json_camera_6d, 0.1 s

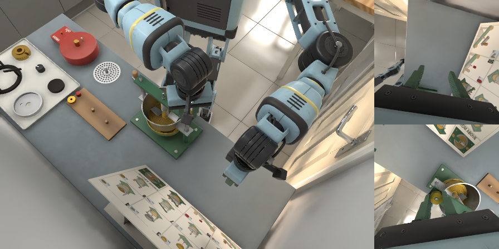R 2 -31 753, -3 43 90, -99 11 -9, 27. L 141 138 749, -2 43 90, -65 68 -34, 60. Base. Camera 884, 3 -43 -90
{"right": {"position": [0.002, -0.031, 0.753], "rotation": [0.140, 0.896, -0.422, -0.990, 0.112, -0.091], "gripper": 0.027}, "left": {"position": [0.141, 0.138, 0.749], "rotation": [0.763, 0.591, -0.262, -0.646, 0.681, -0.344], "gripper": 0.060}, "base": [0.000, 0.000, 0.000]}

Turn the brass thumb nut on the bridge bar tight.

{"right": {"position": [0.002, -0.030, 0.751], "rotation": [-0.308, 0.850, -0.427, -0.951, -0.290, 0.107], "gripper": 0.000}, "left": {"position": [0.141, 0.139, 0.749], "rotation": [0.763, 0.591, -0.262, -0.646, 0.681, -0.343], "gripper": 0.060}, "base": [0.000, 0.000, 0.000]}
